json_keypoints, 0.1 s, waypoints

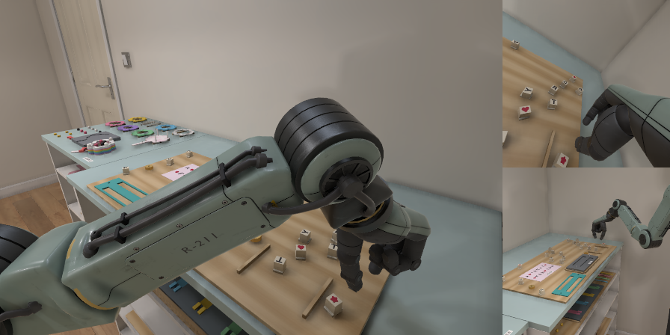R 695 192 924, 5 4 -100, 80 60 6, 14, tips 19 33 148, 21 79 150, 8 53 90, -13 48 80. Base. Camera 558 -117 1220, -9 91 -40, 100 10 -1
{"arm": {"points": [689.1, 187.3, 1043.5, 681.6, 181.7, 922.6, 708.7, 202.2, 924.8], "thumb": [19.1, 32.6, 148.5], "index": [20.8, 79.1, 149.8], "middle": [7.7, 52.5, 89.8], "ring": [-13.1, 48.2, 79.9]}, "base": [0.0, 0.0, 0.000]}

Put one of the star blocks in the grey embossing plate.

{"arm": {"points": [662.9, 176.0, 1049.5, 655.5, 170.3, 928.7, 682.2, 190.7, 930.8], "thumb": [19.2, 32.7, 148.5], "index": [20.5, 79.5, 149.8], "middle": [7.9, 52.5, 89.0], "ring": [-13.1, 48.2, 80.0]}, "base": [0.6, 0.0, 0.000]}
